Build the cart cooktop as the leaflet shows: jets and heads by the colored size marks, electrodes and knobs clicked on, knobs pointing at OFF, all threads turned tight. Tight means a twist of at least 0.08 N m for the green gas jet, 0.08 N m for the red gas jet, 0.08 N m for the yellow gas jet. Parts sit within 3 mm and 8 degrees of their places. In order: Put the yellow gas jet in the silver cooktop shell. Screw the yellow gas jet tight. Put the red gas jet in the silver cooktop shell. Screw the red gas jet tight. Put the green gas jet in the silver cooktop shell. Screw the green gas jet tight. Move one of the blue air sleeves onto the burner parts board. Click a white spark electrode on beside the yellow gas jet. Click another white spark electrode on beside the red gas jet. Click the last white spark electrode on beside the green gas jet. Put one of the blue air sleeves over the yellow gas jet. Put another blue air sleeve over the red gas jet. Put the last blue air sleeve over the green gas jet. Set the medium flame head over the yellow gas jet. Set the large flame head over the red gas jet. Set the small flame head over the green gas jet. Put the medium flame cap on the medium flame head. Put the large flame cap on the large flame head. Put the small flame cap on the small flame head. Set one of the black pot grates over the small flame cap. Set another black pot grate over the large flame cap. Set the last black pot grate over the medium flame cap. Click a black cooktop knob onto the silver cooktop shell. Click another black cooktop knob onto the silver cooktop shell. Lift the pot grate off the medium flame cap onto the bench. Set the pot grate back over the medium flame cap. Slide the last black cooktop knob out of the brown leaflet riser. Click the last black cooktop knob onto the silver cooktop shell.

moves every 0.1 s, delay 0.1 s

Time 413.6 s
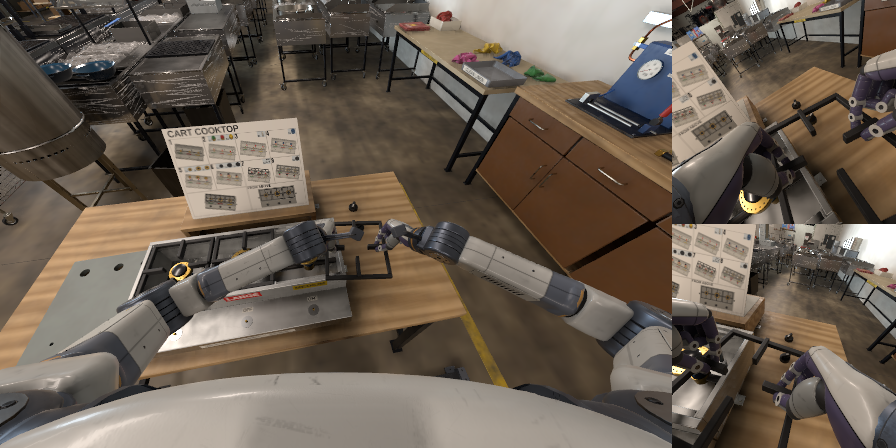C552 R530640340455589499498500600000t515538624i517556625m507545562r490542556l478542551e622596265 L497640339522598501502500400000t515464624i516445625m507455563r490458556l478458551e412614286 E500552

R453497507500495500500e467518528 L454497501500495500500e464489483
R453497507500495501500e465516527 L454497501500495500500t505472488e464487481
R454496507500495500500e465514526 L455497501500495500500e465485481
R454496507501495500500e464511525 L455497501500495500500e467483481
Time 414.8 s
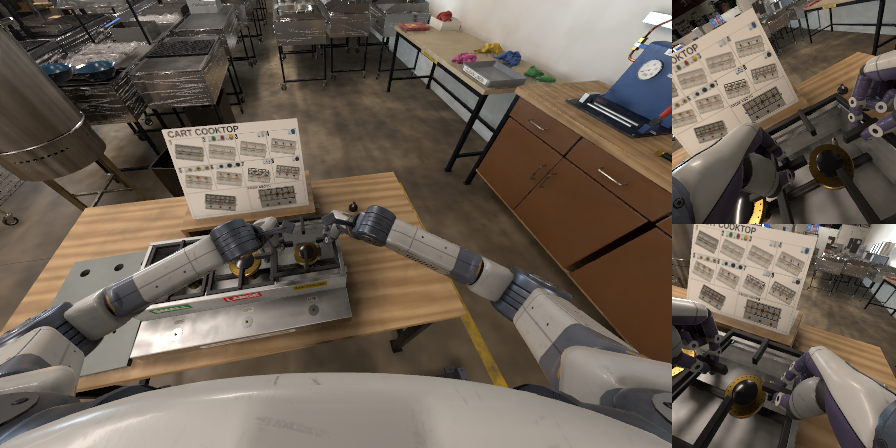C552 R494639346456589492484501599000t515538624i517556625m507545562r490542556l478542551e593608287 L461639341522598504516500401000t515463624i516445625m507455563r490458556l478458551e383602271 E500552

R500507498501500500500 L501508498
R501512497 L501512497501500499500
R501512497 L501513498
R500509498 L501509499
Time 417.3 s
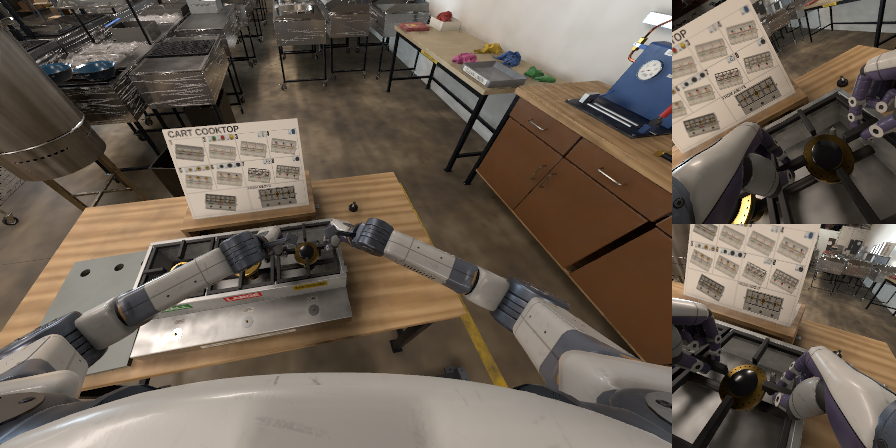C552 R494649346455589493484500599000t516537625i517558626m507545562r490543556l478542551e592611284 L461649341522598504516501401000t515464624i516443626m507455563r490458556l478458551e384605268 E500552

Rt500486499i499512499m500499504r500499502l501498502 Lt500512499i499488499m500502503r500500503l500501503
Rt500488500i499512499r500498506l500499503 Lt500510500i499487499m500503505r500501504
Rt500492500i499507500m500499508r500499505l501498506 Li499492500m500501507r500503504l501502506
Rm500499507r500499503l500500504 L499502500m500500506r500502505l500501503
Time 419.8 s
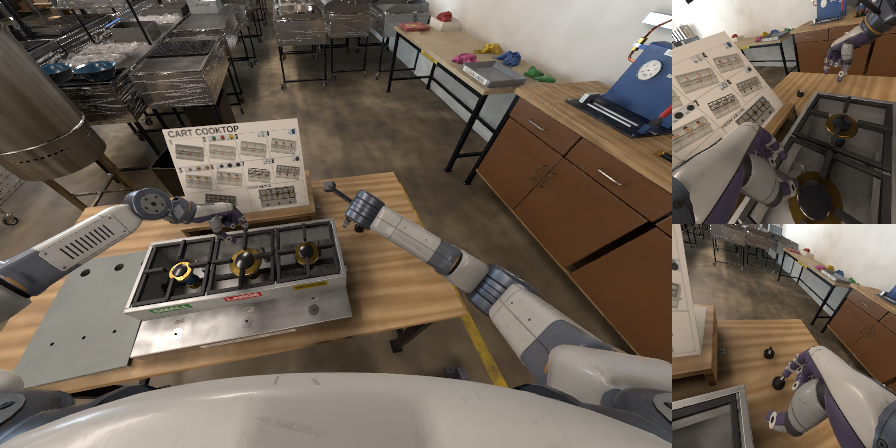C552 R514640368473595517553500585035t515513624i515581625m507543574r490540566l479539560e582610291 L428633347532592479446500416018t515476624i515431626m506457574r490460566l479461560e366578263 E500552

R516525518498513498500 L470494483497519497500
R516536518499512498500 L470494481497519497500
R516542518499511498500 L471494480496518497500
R515543517499511498500e485503502 L471494479496518497500
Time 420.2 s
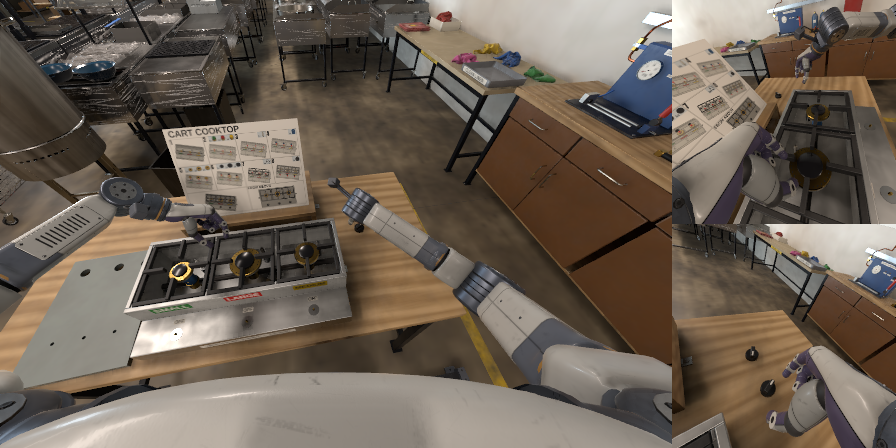C552 R521650375479596519569501572035t515513624i515581625m507543574r490540566l479539560e576611292 L416631340529590467426500433018t515476624i515431626m506457574r490460566l479461560e366577263 E500552

R513537515499509499500 L474495481496517498500
R509528511500507499500 L479496485497513498500
R506518506500505499500 L487498490498509499500
R503508502 L494499495
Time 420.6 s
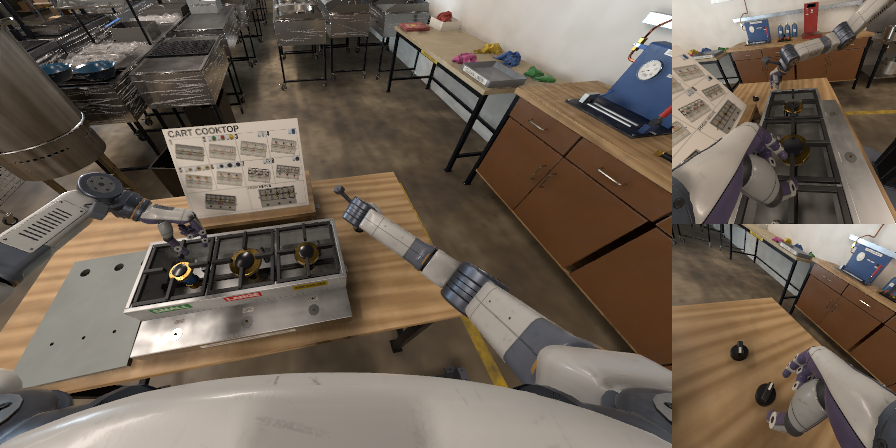C552 R527665381483597520578500563035t515513624i515581625m507543574r490540566l479539560e570612293 L405628332524587457413501451018t515476624i515431626m506457574r490460566l479461560e366577264 E500552

hold
hold
hold
hold
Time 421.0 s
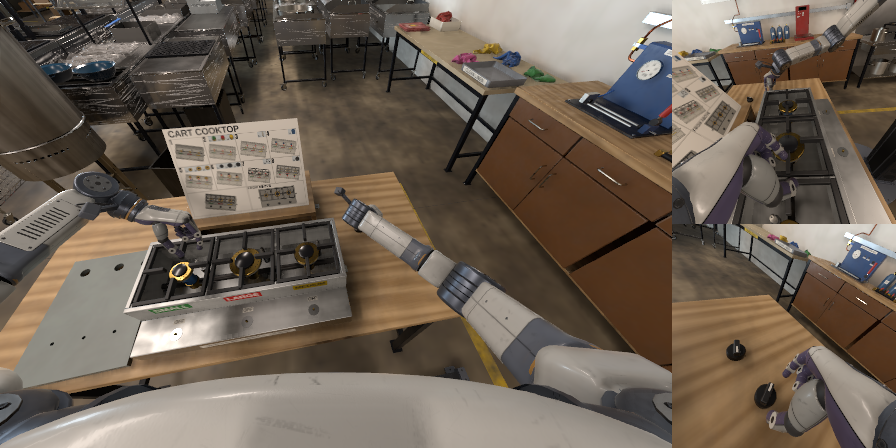C552 R527667382484597520579500561035t515513624i515581625m507543574r490540566l479539560e569613293 L403628331523587456411500454018t515476624i515431626m506457574r490460566l479461560e366577264 E500552

hold
R499500500
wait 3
R496506506
R492513511t500506500i500495500
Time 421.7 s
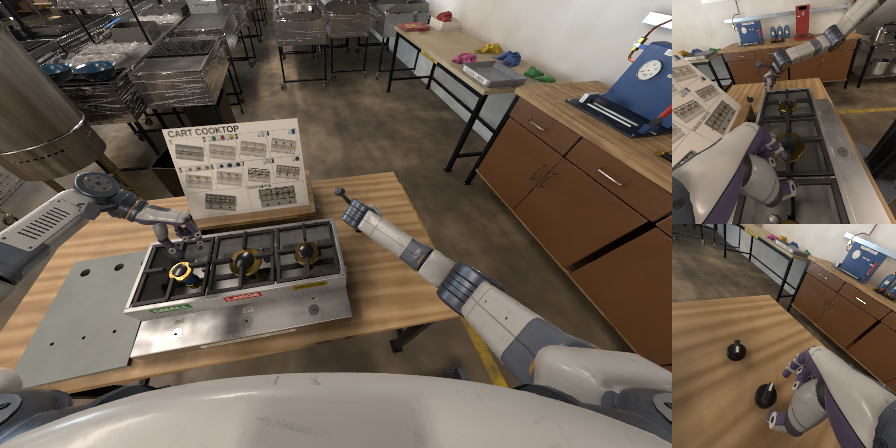C552 R527667382485597520579500561035t515513624i515581625m507543574r490540566l479539560e569613293 L403628331523587456411500454018t515476624i515431626m506457574r490460566l479461560e366577264 E500552

R493518509
R497518503500501500500t500506500i500495500 L500501501
R500512500t500504500i500495500
Rt500504500i500495500
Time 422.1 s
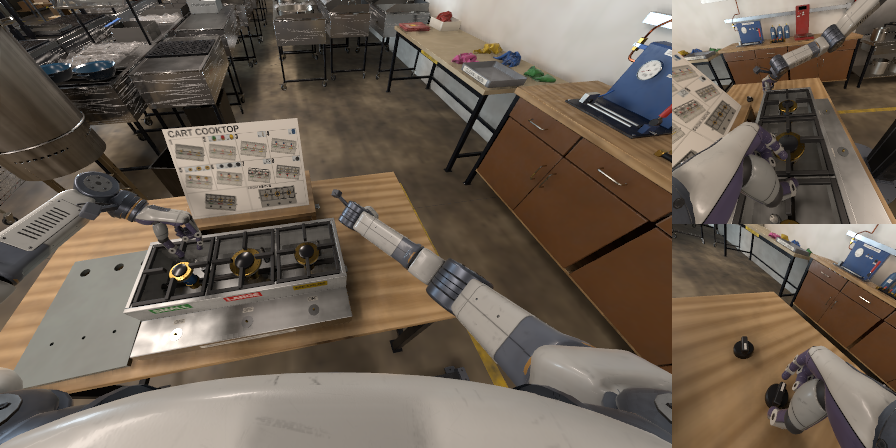C552 R525673385485597520579500561027t515518624i515576625m507543574r490540566l479539560e563612295 L403628331523587456411500454018t515476624i515431626m506457574r490460566l479461560e366577264 E500552

Rt500504500i500496500
Rt500504500i500496500
Rt500504500i500496500
Rt500501500i500501500
Rt501506499i501494499r500500499l500500499
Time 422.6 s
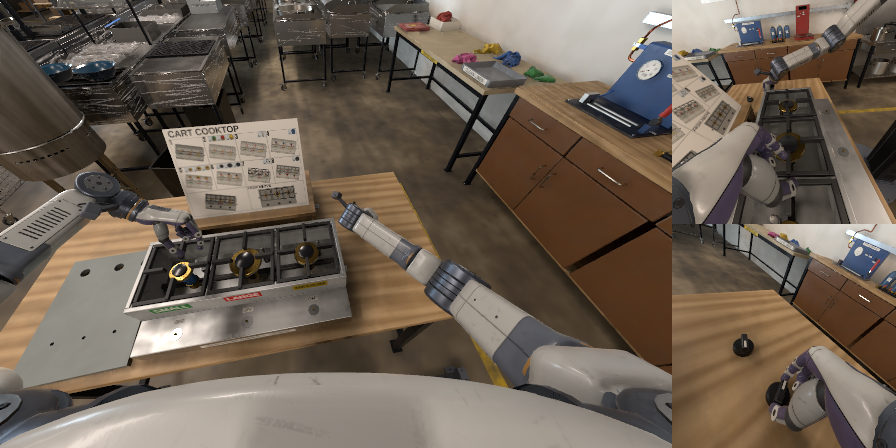C552 R525674385485597520580500561020t515522625i515571625m507543574r490540566l479539560e562612295 L403628331523587456411500454018t515476624i515431626m506457574r490460566l479461560e366577264 E500552

Rt501513497i502488497m500500497r500500497l500500497
Rt501517496i502483496
Rm500500497r500500497
R500498500t502517496i502483496m500500497r500500497l501501497
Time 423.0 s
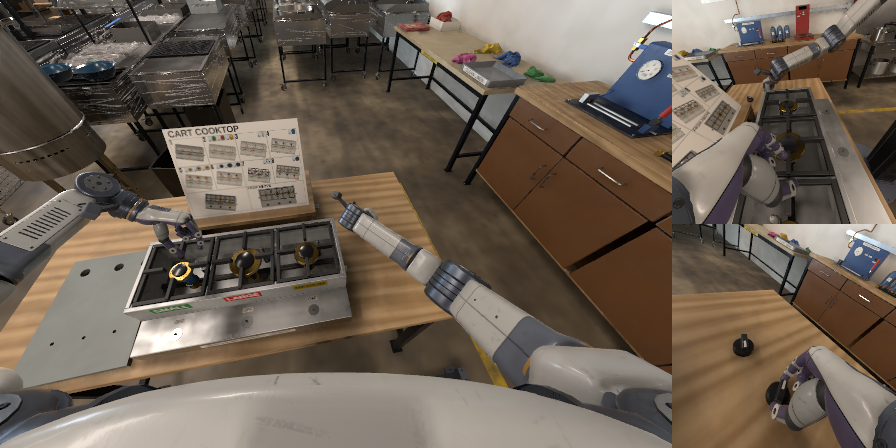C552 R525675385485597520580500561018t515524624i515570625m507543571r490540563l479539557e562612295 L403628331523587456411500454018t515476624i515431626m506457574r490460566l479461560e366577264 E500552

R498490499500499500500m500500497
R496479496500498500500m500500497r500500497
R490468490500498500500m500500497r500500497l500500498e511498501
R484462484500498500500e510497502
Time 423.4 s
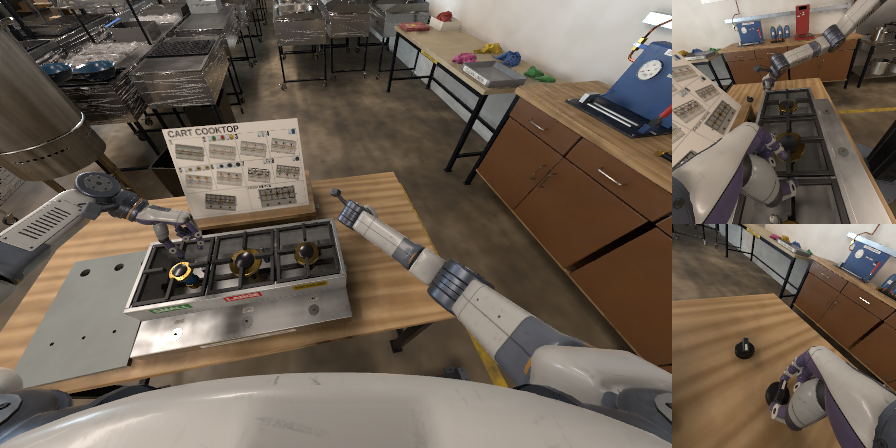C552 R524670384484597520579500562018t515524624i516569625m507543568r490540560l479540554e564612294 L403628331523587456411500454018t515476624i515431626m506457574r490460566l479461560e366577264 E500552

R478457481500497500500m500500497r500501497l500500498
R476454479500497500500
R476453479499497500500
R476453479499496500500m500501498r499501499l500501499
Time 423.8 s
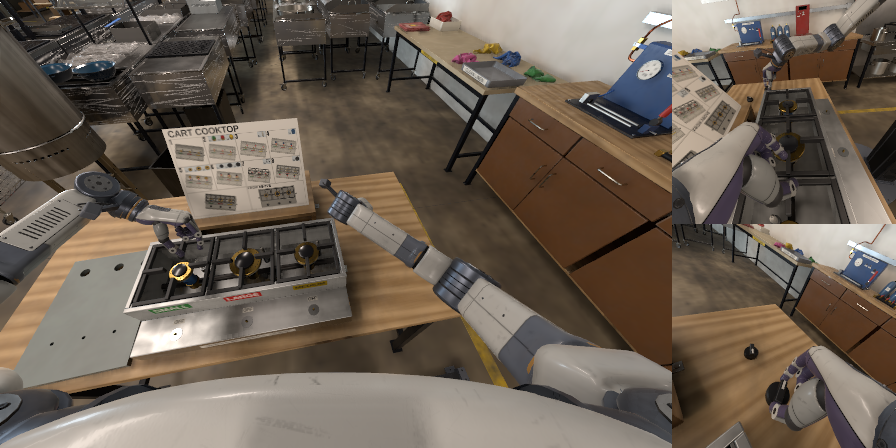C552 R515651376483597520576500565018t515524624i516569625m507543565r491541557l479540552e567611295 L403628331523587456411500454018t515476624i515431626m506457574r490460566l479461560e366577264 E500552

R478457480e494492508
R480462482500497500500e493492509
R484470486m500501499r500502499l500501499e492493508
R489480491
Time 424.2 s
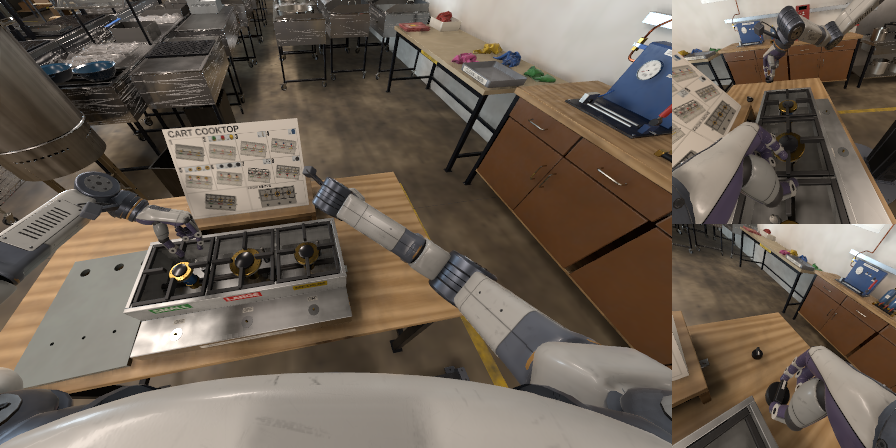C552 R507635369483597519574500568018t515524624i516569625m507544563r490541556l478541551e565609298 L403628331523587456411500454018t515476624i515431626m506457574r490460566l479461560e366577264 E500552

R494489496 L500499500
hold
hold
hold
B500500503
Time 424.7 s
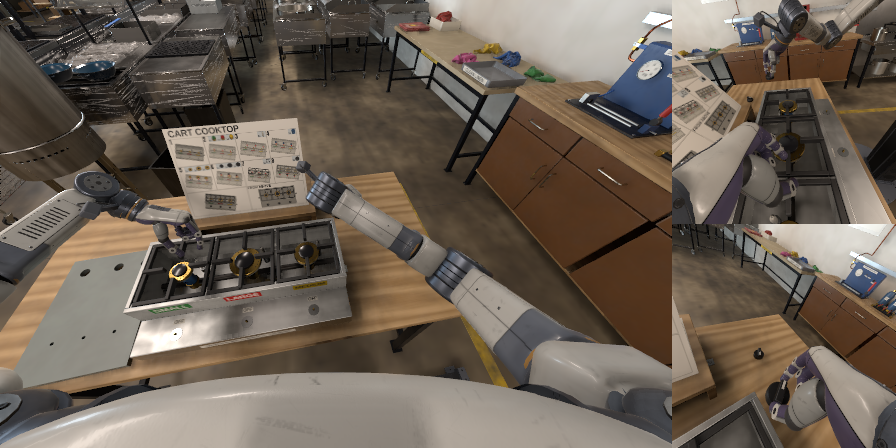C552 R504630367483597519573500568019t515524624i516569625m507545562r490543556l478542551e562608299 L403628331523587456411500454018t515476624i515431626m506457574r490460566l479461560e366577264 E500552

B500500510
B500500520
R500500499500499500500 B500500532
B500500543
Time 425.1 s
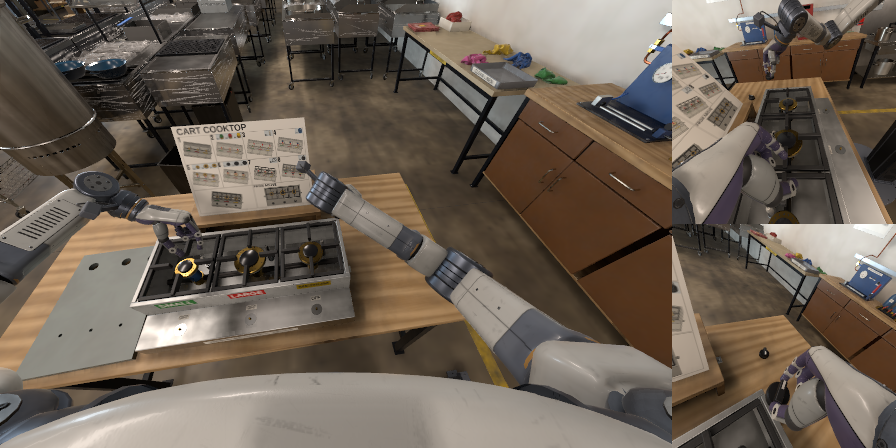C552 R504630367482597519573500568019t515524624i516569625m507545562r490543556l478542551e562608299 L403628331523587456411500454018t515476624i515431626m506457574r490460566l479461560e366577264 E500552

B500500553
B500499561
B500499567
B500499573
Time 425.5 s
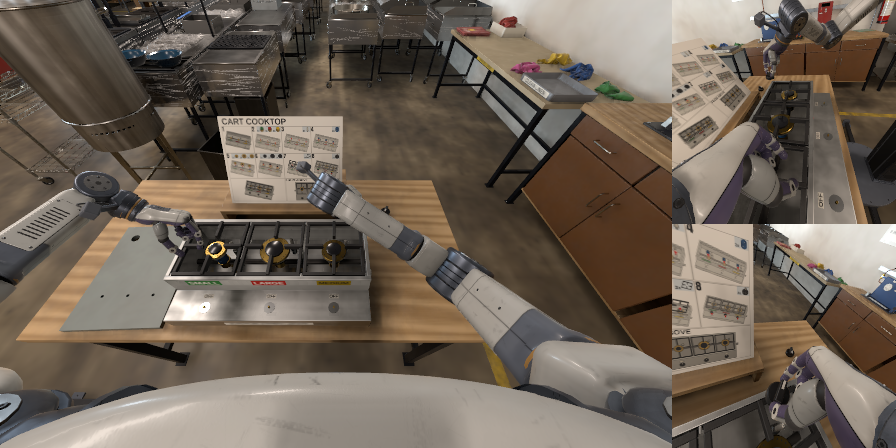C552 R504630366482597519573500569019t515524624i516569625m507545562r490543556l478542551e565608297 L403628331523587456411500454018t515476624i515431626m506457574r490460566l479461560e367577267 E500552

B500500578
B500500581
B500500583
B500499582
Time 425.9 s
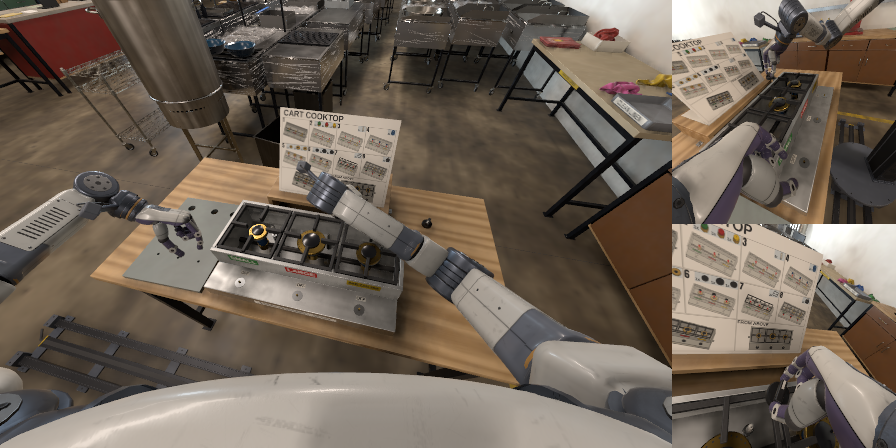C552 R504630366482597518573500569019t515524624i516569625m507545562r490543556l478542551e565608297 L403628331523587456411500454018t515476624i515431626m506457574r490460566l479461560e367577268 E500552

B500499580
B500499575
B500500571
B499500565
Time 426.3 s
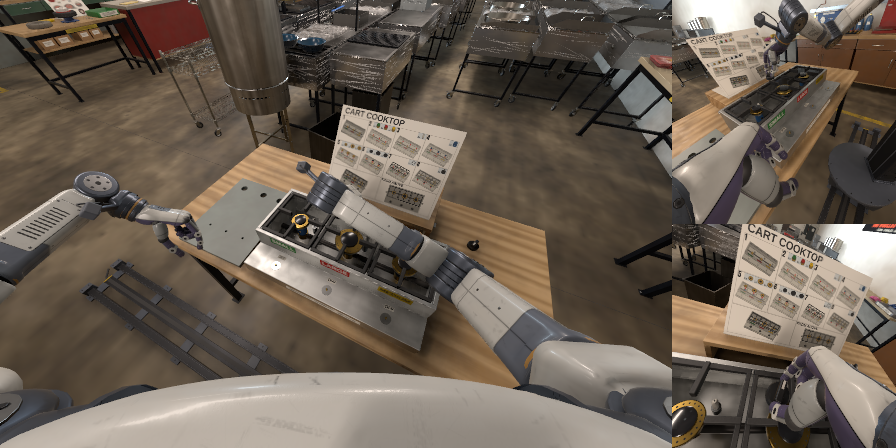C552 R504630367482597519573500569019t515524624i516569625m507545562r490543556l478542551e565608297 L403628331523587456411500454018t515476624i515431626m506457574r490460566l479461560e367577268 E500552

B500500556
B500499547
R501500501 B500500537
B500500527
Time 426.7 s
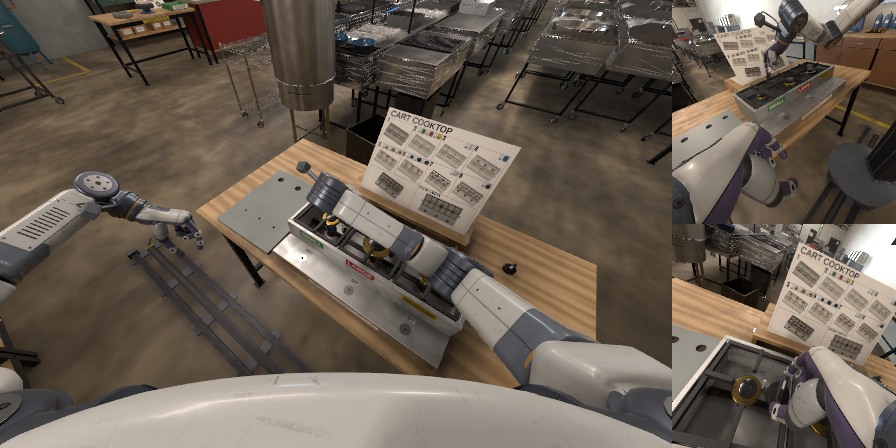C552 R504630366483597519573500569019t515524624i516569625m507545562r490543556l478542551e564608298 L403628331523587456411500454018t515476624i515431626m506457574r490460566l479461560e367577266 E500552

B500500515
hold
hold
hold
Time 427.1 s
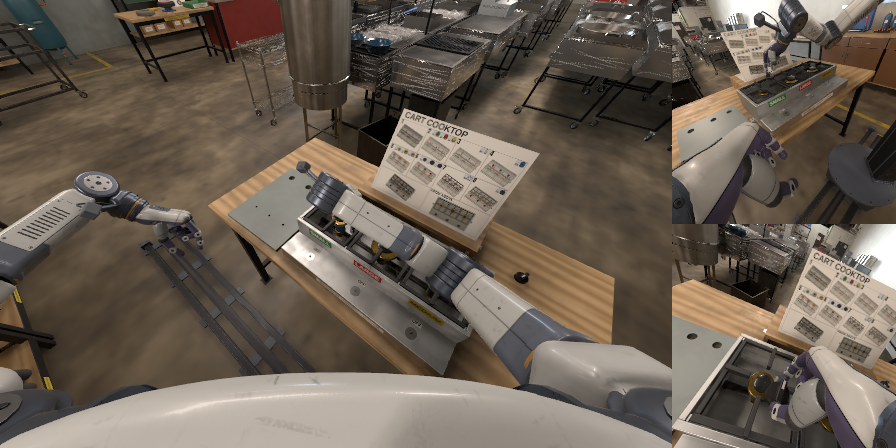C552 R504630367482597519573500569019t515524624i516569625m507545562r490543556l478542551e563608299 L403628331523587456411500454018t515476624i515431626m506457574r490460566l479461560e366577264 E500552

hold
hold
hold
R497501497
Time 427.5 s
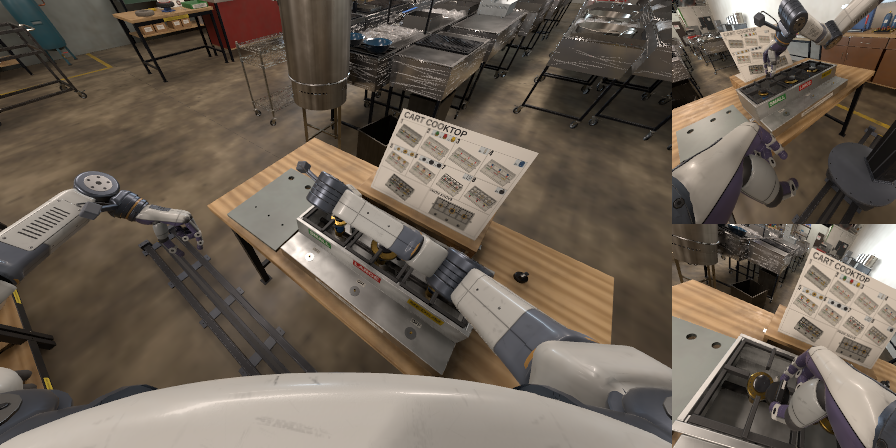C552 R504630367482597519573500569019t515524624i516569625m507545562r490543556l478542551e563608299 L403628331523587456411500454018t515476624i515431626m506457574r490460566l479461560e366577264 E500552

R493503494500499500500
R486507488500498500500
R479510482500497500500
R471513475500496500500
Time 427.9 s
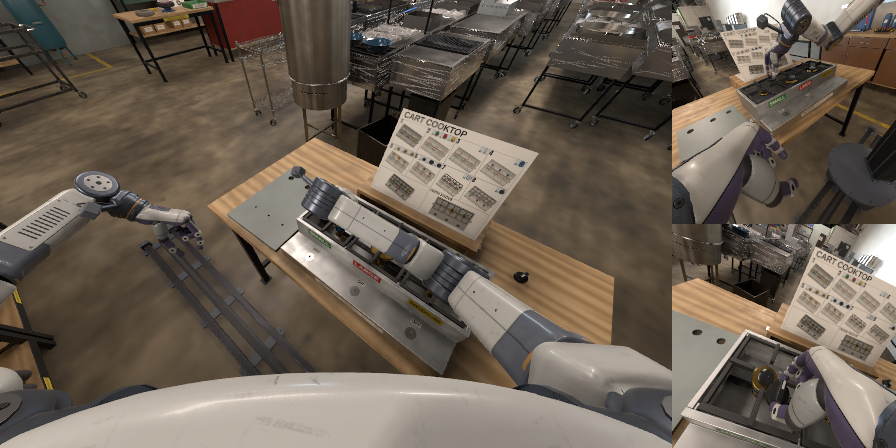C552 R500632363482597518571500570019t515524624i516569625m507545562r490543556l478542551e561609298 L403628331523587456411500454018t515476624i515431626m506457574r490460566l479461560e366577264 E500552

R466516471500495500500
R466522471500495500500e483510490
R469528474500495500500
R478535481
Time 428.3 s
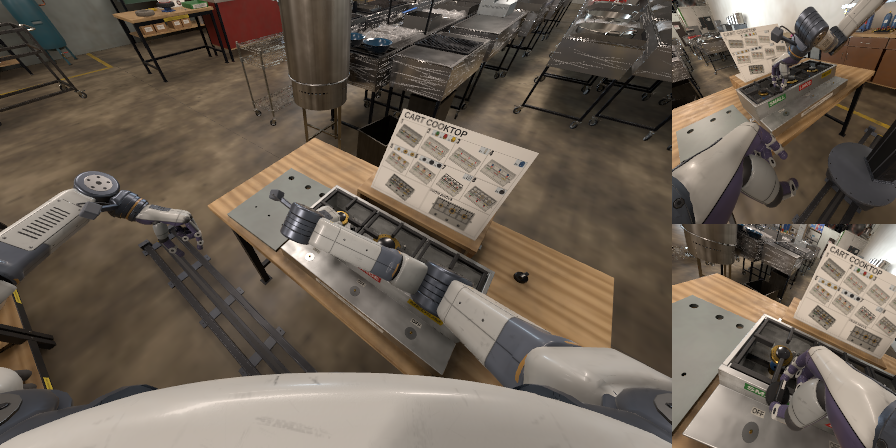C552 R487640352481597517566500575019t515524624i516569625m507545562r490543556l478542551e555613295 L403628331523587456411500454018t515476624i515431626m506457574r490460566l479461560e366577264 E500552

R487537488500498500500
R494532494
R497523498
R499513499
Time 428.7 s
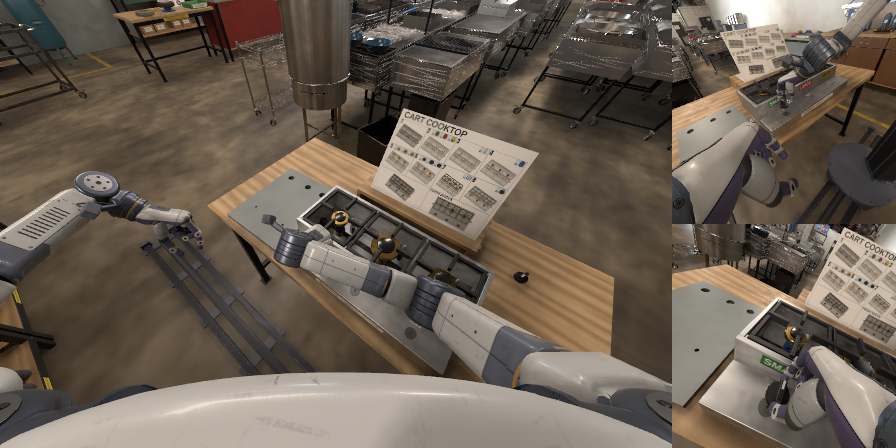C552 R481653348481597517564500577019t515524624i516569625m507545562r490543556l478542551e551617289 L403628331523587456411500454018t515476624i515431626m506457574r490460566l479461560e366577264 E500552

hold
hold
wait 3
R501499501
hold
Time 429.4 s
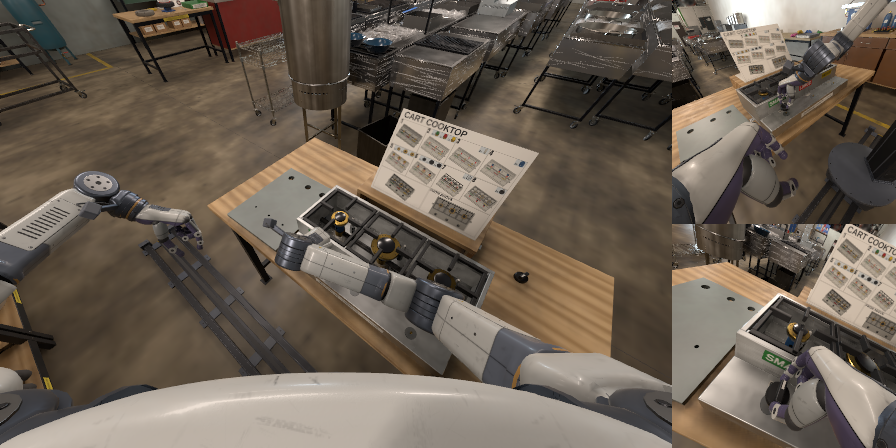C552 R481655347481597517564500577019t515524624i516569625m507545562r490543556l478542551e551618288 L403628331523587456411500454018t515476624i515431626m506457574r490460566l479461560e366577264 E500552

hold
hold
R499501499
R498502498500500501500
R496503497
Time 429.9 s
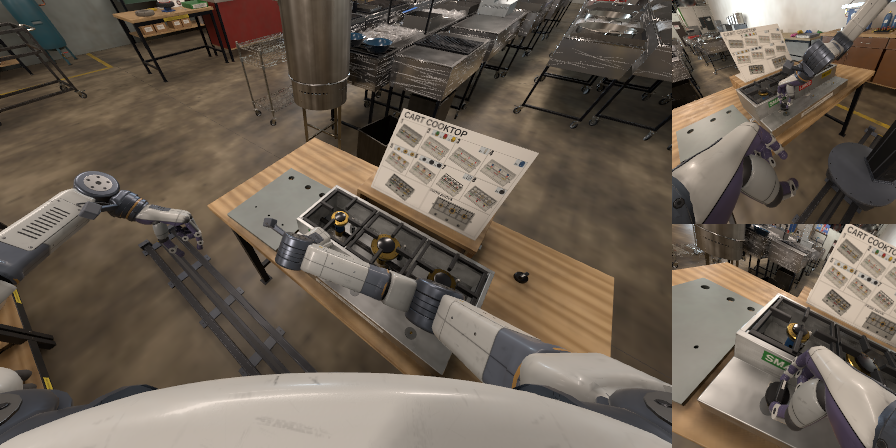C552 R481655348481597517564500577019t515524624i516569625m507545562r490543556l478542551e551618288 L403628331523587456411500454018t515476624i515431626m506457574r490460566l479461560e366577264 E500552

R496503497499501501500
R495503497499501501500e497499501
R497504498
R499505500500500501500
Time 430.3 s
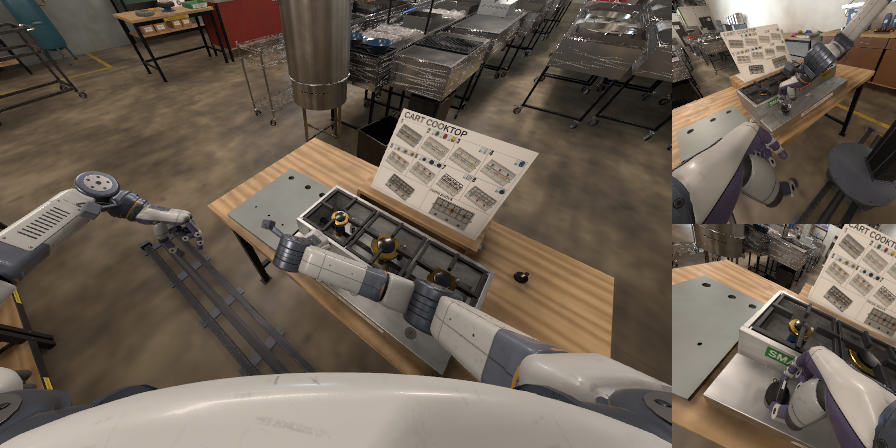C552 R479657346479596516565501576019t515524624i516569625m507545562r490543556l478542551e550619288 L403628331523587456411500454018t515476624i515431626m506457574r490460566l479461560e366577264 E500552

R500506500
R500506500
R500506499
R500506500
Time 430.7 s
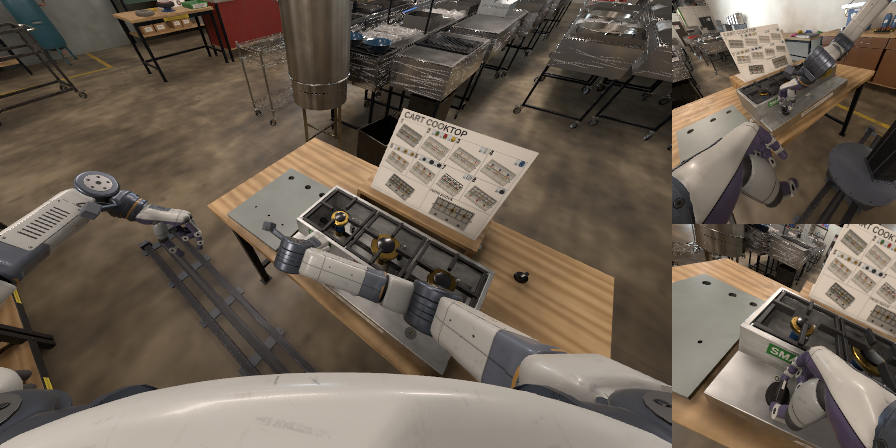C552 R479659346478596516565502576019t515524624i516569625m507545562r490543556l478542551e550619287 L403628331523587456411500454018t515476624i515431626m506457574r490460566l479461560e366577264 E500552

R500506500
R500506500
R500505500
hold
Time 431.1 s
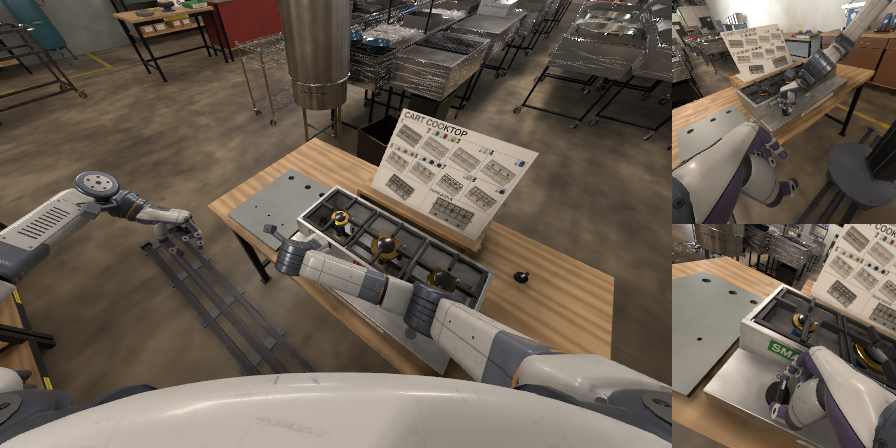C552 R479661346478596516565502576019t515524624i516569625m507545562r490543556l478542551e550619286 L403628331523587456411500454018t515476624i515431626m506457574r490460566l479461560e366577264 E500552

R500500500
hold
R500500500
hold
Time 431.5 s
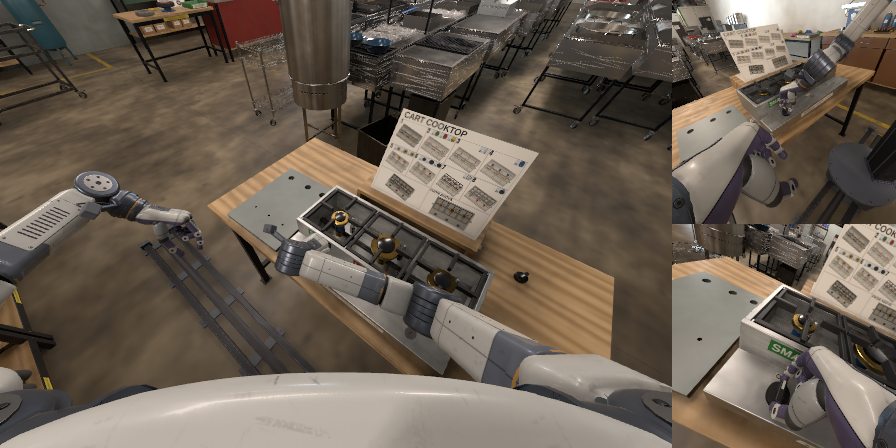C552 R479661346478596516565502576019t516524624i516569625m507545562r490543556l478542551e549619286 L403628331523587456411500454018t515476624i515431626m506457574r490460566l479461560e366577264 E500552

hold
hold
hold
R500501500
R500503500
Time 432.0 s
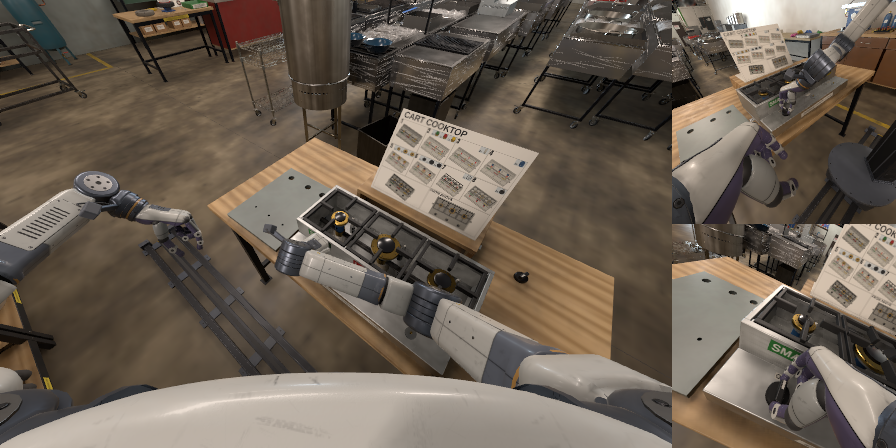C552 R479661346478596516565502576019t516524624i516569625m507545562r490543556l478542551e550619286 L403628331523587456411500454018t515476624i515431626m506457574r490460566l479461560e366577264 E500552

R501505500
R501507500
R501509500
R501511500
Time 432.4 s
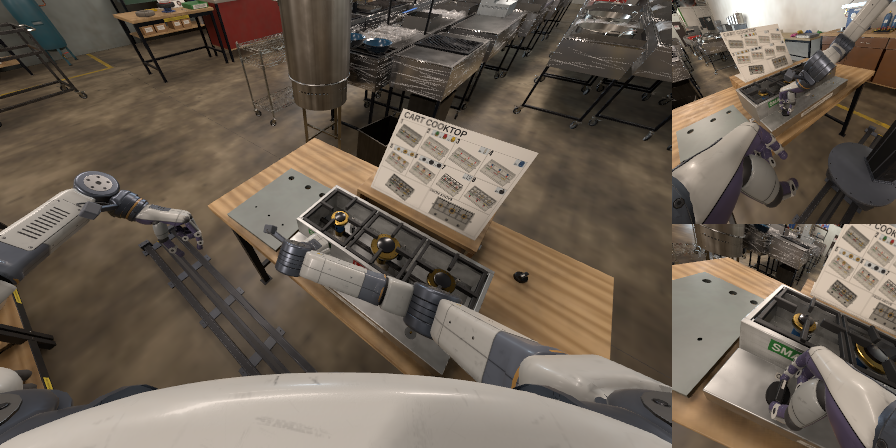C552 R479662347478596517565502576019t516524624i516569625m507545562r490543556l478542551e550620287 L403628331523587456411500454018t515476624i515431626m506457574r490460566l479461560e366577265 E500552

R501513500
R501515500
R500515500
R501515500
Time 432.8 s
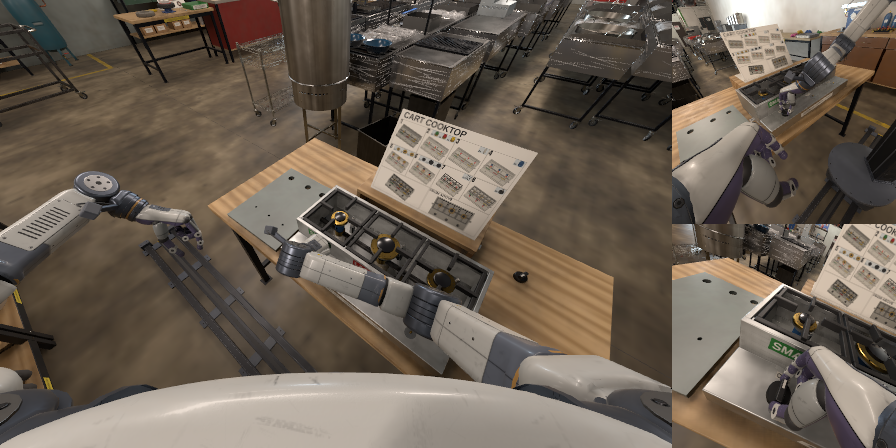C552 R479663347478596517565501576018t516524624i516569625m507545562r490543556l478542551e549620286 L403628331523587456411500454018t515476624i515431626m506457574r490460566l479461560e366577265 E500552

hold
hold
Rt500509498i501492498
R501513500t500501500i500500501
Rt500498500i500502500
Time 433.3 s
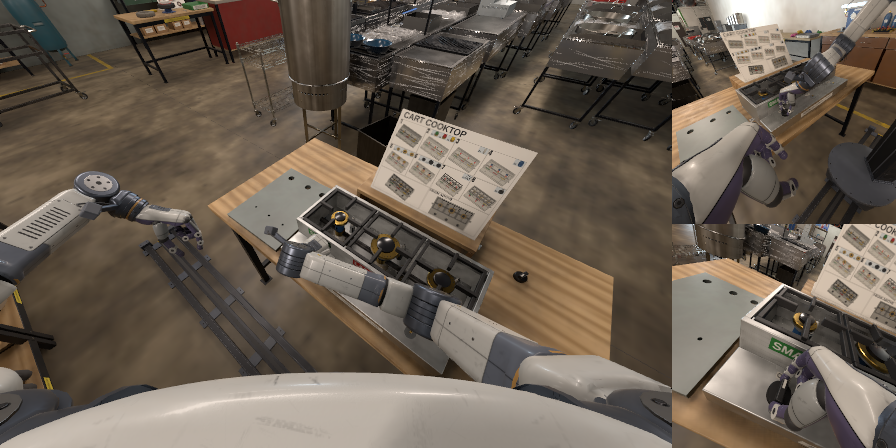C552 R479663347478596518565501576019t516524624i516569625m507545562r490543556l478542551e549620287 L403628332523587456411500454018t515476624i515431626m506457574r490460566l479461560e366577265 E500552

Rt500496500i500503500
Rt499493500i500507500m500499503r500499502l500499501
R500505499t498493500i499509501m500499506r500497503l501498505
Rt497493500i499511501m500500507r500498506l500499504
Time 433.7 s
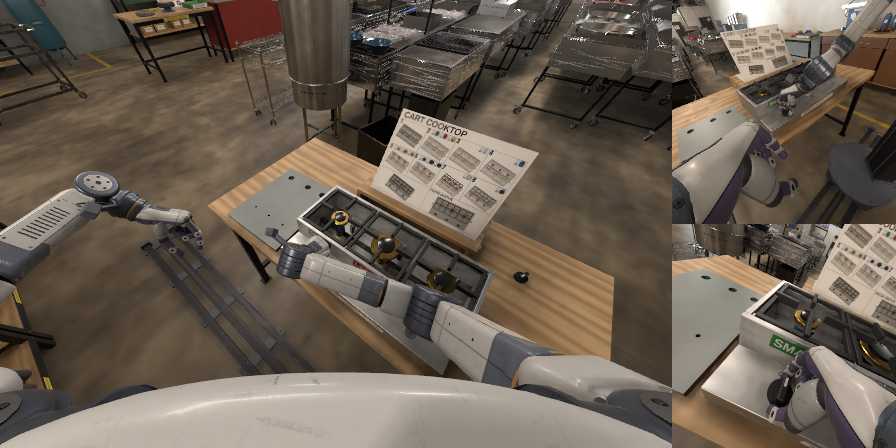C552 R479665347478596517565501576026t517518624i516572625m507544564r490542557l478541551e549620286 L403628331523587456411500454018t515476624i515431626m506457574r490460566l479461560e366577265 E500552

Rt497495500i498512501m500500506r500499504l501498504
Ri498512500m500500506l500499504
Rt499500500i498512500r500500502l501499504
R502503501t500502500r500500502
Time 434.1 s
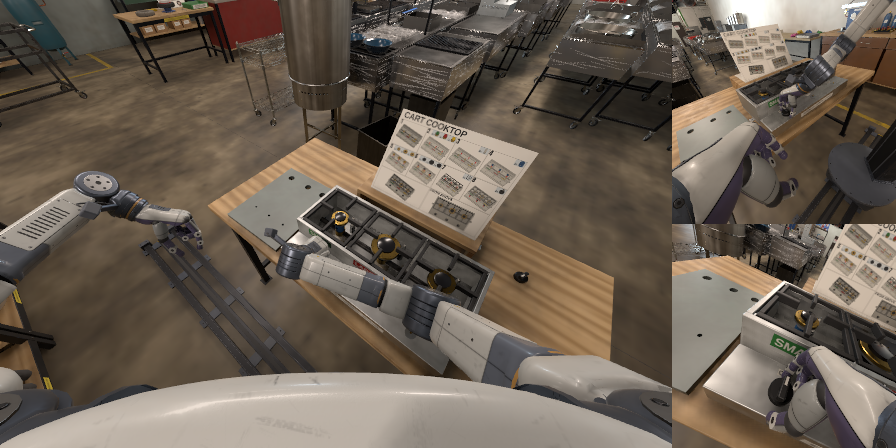C552 R479665347478596517565501576034t514512624i515577625m507544571r490541561l479539556e549620286 L403628331523587456411500454018t515476624i515431626m506457574r490460566l479461560e366577265 E500552

R503494500i499509500r500500502
R504482501t501502500r500500502l500500501
R507467501499498500500i500497500r500500502e509493510
R514458500499497499500t501506500i501494500m500500501r500500502e516491513
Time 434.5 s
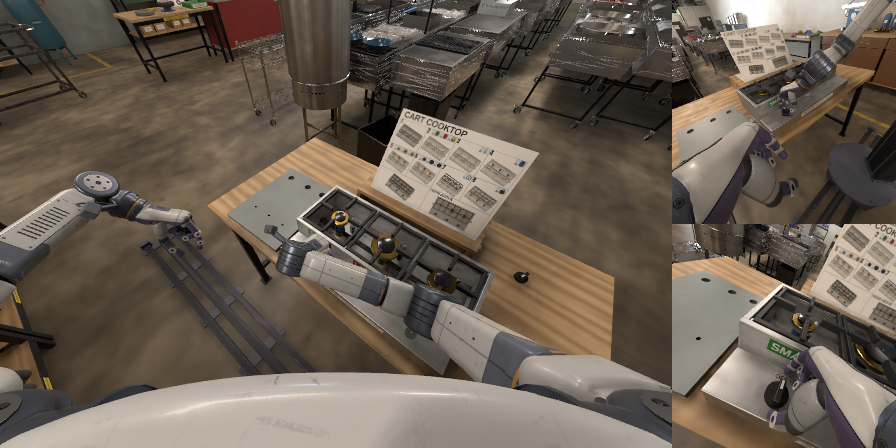C552 R479662346478596516565502576037t514514624i514587625m507544574r490541564l479539559e550620286 L403628331523587456411500454018t515476624i515431626m506457574r490460566l479461560e366577264 E500552

R530461501499497498500t500511500i501488500e528492510
R543472502499497498500t500511500i501488500e538495505
R553484502498498497500t500503500i500489500e546497500
R557493501498499497500t500502500i500496500e548497495
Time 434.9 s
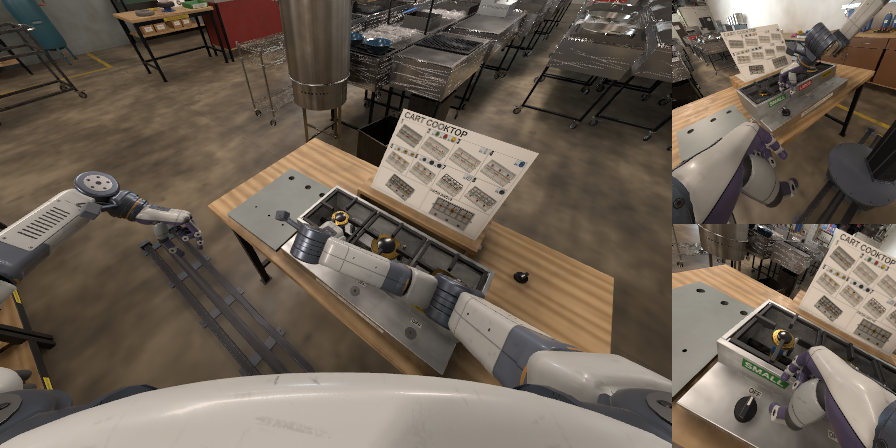C552 R493646346480597514561501579019t515524625i515572625m507544574r490541565l478539559e561617289 L403628331523587456411500454018t515476624i515431626m506457574r490460566l479461560e366577264 E500552

R557496501498499497500i500499500e549496491
R556497501498499497500t500508499i500494499m500500498r500500499l500500499e548493489
R556497500498499497500t500503499i500497499m499500500r500500501l501500500e547491488
R556497500498499497500t501508498i501491498m500500498r500500499l501501499e547488486
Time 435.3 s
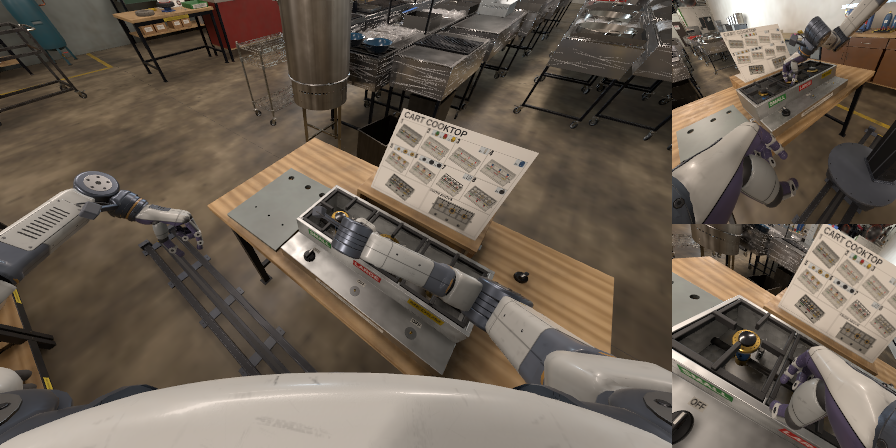C552 R516644346484598511560501580014t515527624i515567625m507544573r490541565l478539559e580615286 L403628331523587456411500454018t515476624i515431626m506457574r490460566l479461560e366577264 E500552

R554497501498495497500t500498501i500502501m500500501r500500501l500500501e549485484
R550497501499490497500e550480482
R548498500499485497500t499496501
R546497500499482498500
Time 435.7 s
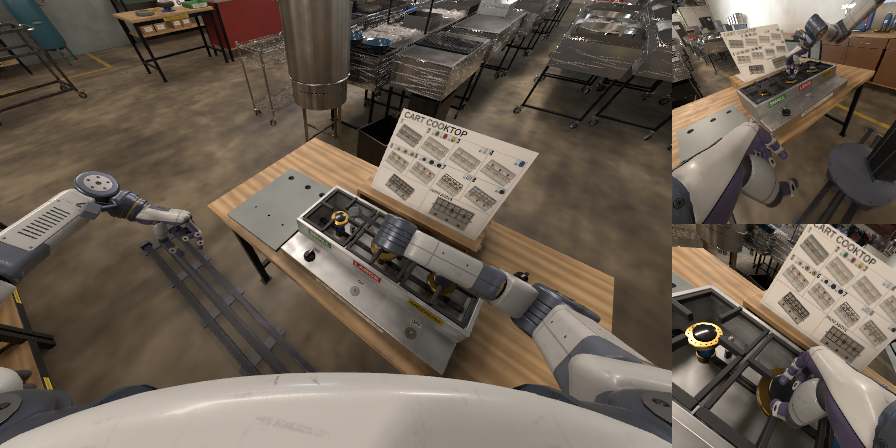C552 R536643345487599508554501584013t515528624i516566625m507544574r490541566l479539560e600609279 L403628331523587456411500454018t515476624i515431626m506457574r490460566l479461560e366577264 E500552

R546498500499480498500
R546498501500480497500
R546497501500480497500
R546497501500480498500
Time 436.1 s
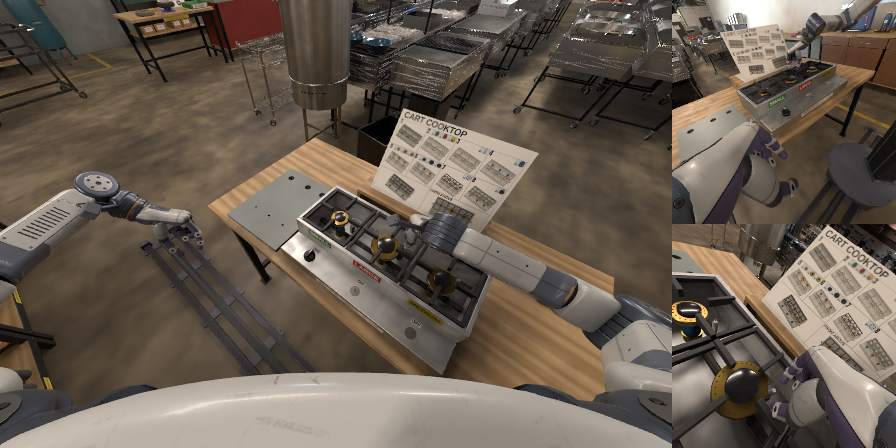C552 R557642345490599503526500597015t515526624i515568626m507544574r490541566l478539560e619597268 L403628331523587456411500454018t515476624i515431626m506457574r490460566l479461560e366577264 E500552

R545498500499481498500e530459477
R543498500499482498500
R536497501500485498500
R527498501500489499500
